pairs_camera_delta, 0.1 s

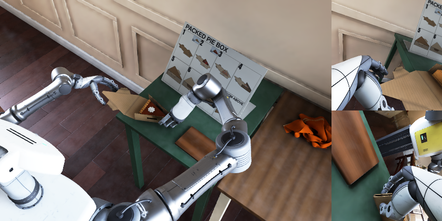R 23 38 1266, -45 26 86, -56 66 -49, 21, tips 16 33 132, 25 66 135, 7 75 135, -11 96 132. L -262 -72 1394, 66 71 25, -44 64 -64, 87, tips 10 0 134, 25 -103 135, 6 -103 135, -11 -103 131. Camera 1060, 1 -60 -80

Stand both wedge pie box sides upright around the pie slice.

R: position x=+1 y=-2 z=+3 rotation rx=+0.0 ry=+0.1 rz=+0.0 grip=-2 thumb thumb_x=+1 thumb_y=+1 thumb_z=+0 index index_x=+0 index_y=-1 index_z=+0 middle middle_x=+0 middle_y=-1 middle_z=+0 ring ring_x=+0 ring_y=+0 ring_z=+0 | L: position x=+0 y=+0 z=+0 grip=+1 thumb thumb_x=+0 thumb_y=+0 thumb_z=+0 index index_x=+0 index_y=+0 index_z=+0 middle middle_x=+0 middle_y=+0 middle_z=+0 ring ring_x=+0 ring_y=+0 ring_z=+0
